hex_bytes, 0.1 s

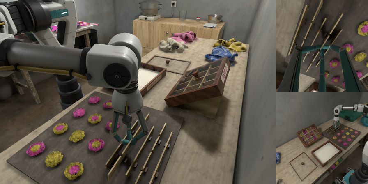R -32 422 345, 0 100 0, -89 0 45, 0, tips 0 -8 199, 4 3 199, -3 3 199. Base. Camera 472, -1 56 83, 100 1 0

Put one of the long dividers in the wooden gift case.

7078677BE7FC81180FE1F800800800800800800800800800800800800
